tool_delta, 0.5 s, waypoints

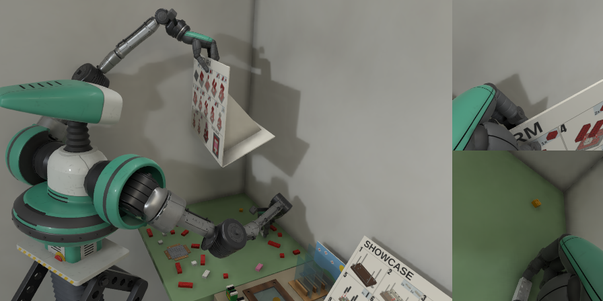R 179 862 1230, -1 100 2, -27 -2 96, 15, tips 15 26 124, 15 67 126, 6 43 68, -10 40 60, -21 40 54. L -45 204 1206, 28 92 -29, -95 22 -21, 0, tips 15 -35 124, 21 -48 125, 5 -46 123, -12 -45 121, -28 -49 109. Base. Camera 878, 1 38 92, 100 -3 0

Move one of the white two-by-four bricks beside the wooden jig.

R576506468500501478485t501511497i501488497m500501495r500501496l500501497 L500500499500500500500t501472488i497524486m501511493r500501499l500500500 B500500500
